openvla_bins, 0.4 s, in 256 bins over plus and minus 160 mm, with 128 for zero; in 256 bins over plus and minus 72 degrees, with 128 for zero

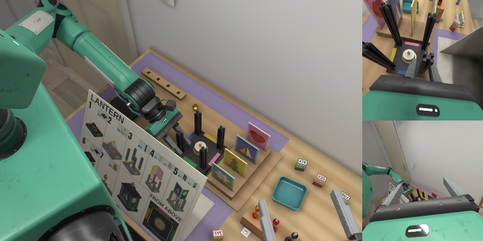R 193 134 572, -11 -79 60, 99 -13 1, 110. L 4 79 1092, 60 75 29, -64 66 -39, 32. Camera 1035, -5 -54 -84

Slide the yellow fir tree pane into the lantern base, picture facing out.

128 128 128 128 128 128 255 110 112 129 128 128 129 75
